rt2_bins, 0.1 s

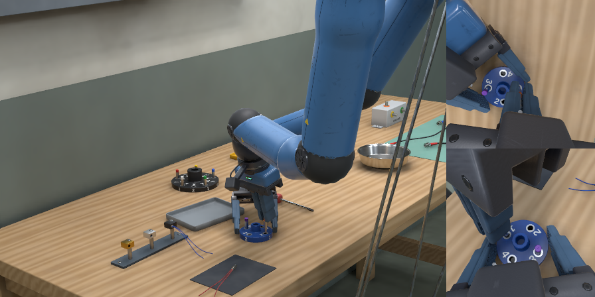R 427 -61 22, -43 64 -63, 84 55 -1, 74. L 398 -61 59, -7 -25 -97, -97 25 0, 7. Base. Camera -376 1274 685, 53 -80 -29, -84 -54 -3

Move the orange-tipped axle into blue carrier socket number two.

0 128 128 128 128 128 128 92 128 128 129 128 128 131 254 128 128 128
